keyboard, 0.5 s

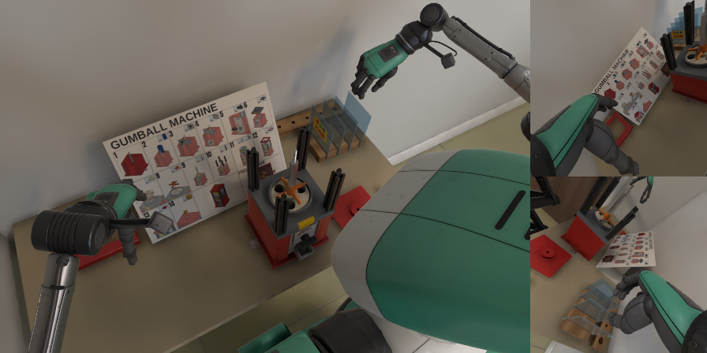R 274 685 731, -12 98 14, -90 -4 -44, 30, tips 15 24 124, 23 70 125, 7 70 125, -10 40 66, -22 39 60. L -226 608 300, -1 100 0, 9 0 -100, 96, tips 15 16 121, 21 -108 123, 4 -110 123, -13 -111 119, -28 -108 100. Base. Camera 925, 1 83 56, 100 -1 0

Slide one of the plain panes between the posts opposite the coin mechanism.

R> d10 f60 w27 i3 j1 x1
